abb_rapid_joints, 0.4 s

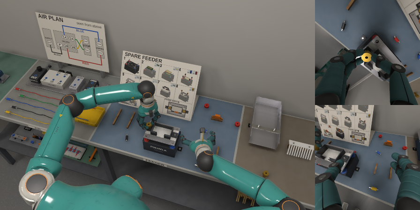R joints 85 87 -80 137 -144 47 -13, 489 -193 1042, 76 30 -57, 36 -93 0, 113, tips 0 -66 145, 12 64 147, -12 64 146. L joints 100 36 -74 77 -83 92 16, 508 38 1010, -1 0 -100, 68 -73 -1, 15, tips 0 16 145, 12 -15 146, -12 -16 147. Torso joints 481. Base. Camera -178 -278 2054, 59 23 -77, 33 -94 -3
T_ROB_R: MoveAbsJ [84.8,87.3,-80.1,137.4,-144.2,47.3,-13.3], vmax, fine, tool0;
T_ROB_R: g_MoveTo 112.5;
T_ROB_R: Set_thumb [0.0,-65.6,145.5];
T_ROB_R: Set_index [11.5,63.9,146.7];
T_ROB_R: Set_middle [-11.5,64.0,146.4];
T_ROB_L: MoveAbsJ [100.3,35.6,-74.3,77.4,-83.3,91.8,15.8], vmax, fine, tool0;
T_ROB_L: g_MoveTo 14.6;
T_ROB_L: Set_thumb [0.0,16.1,145.1];
T_ROB_L: Set_index [11.5,-15.4,146.3];
T_ROB_L: Set_middle [-11.5,-15.8,146.8];
Set_torso [481.3];
Set_base [0.0,0.0,0.0];

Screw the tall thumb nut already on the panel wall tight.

T_ROB_R: g_MoveTo 112.8;
T_ROB_R: Set_index [11.5,63.4,146.7];
T_ROB_R: Set_middle [-11.5,65.0,146.3];
T_ROB_L: MoveAbsJ [99.3,35.3,-72.7,77.9,-84.6,93.0,-33.3], vmax, fine, tool0;
T_ROB_L: g_MoveTo 0.4;
T_ROB_L: Set_thumb [0.0,3.2,140.1];
T_ROB_L: Set_index [11.5,-5.4,142.3];
T_ROB_L: Set_middle [-11.5,-3.8,141.9];
Set_base [0.1,0.0,0.0];
